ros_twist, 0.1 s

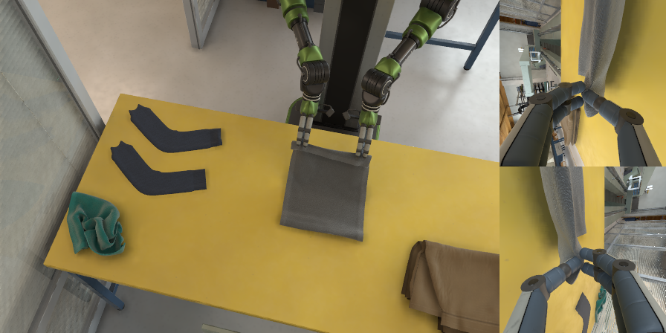R 477 -100 937, 88 -1 -48, 48 0 88, 0, tips 0 -10 144, 12 4 147, -12 4 146. L 478 99 936, 88 0 -48, -48 0 -88, 0, tips 0 9 144, 12 -5 147, -12 -5 146. Base. Camera 1325 -36 2328, -45 -14 -88, -23 97 -3

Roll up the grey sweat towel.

right_twist: {linear: {x: -0.101, y: 0.001, z: -0.092}, angular: {x: 0.01, y: 0.07, z: 0.00}}
right_gripper: {position: 0.000}
right_thumb: {thumb_x: 0.000, thumb_y: 0.000, thumb_z: 0.000}
right_index: {index_x: 0.000, index_y: 0.000, index_z: 0.000}
right_middle: {middle_x: 0.000, middle_y: 0.000, middle_z: 0.000}
left_twist: {linear: {x: -0.103, y: 0.001, z: -0.097}, angular: {x: -0.01, y: 0.08, z: 0.04}}
left_gripper: {position: 0.000}
left_thumb: {thumb_x: 0.000, thumb_y: 0.000, thumb_z: 0.000}
left_index: {index_x: 0.000, index_y: 0.000, index_z: 0.000}
left_middle: {middle_x: 0.000, middle_y: 0.000, middle_z: 0.000}
cmd_vel: {linear: {x: 0.000, y: 0.000}, angular: {z: 0.00}}
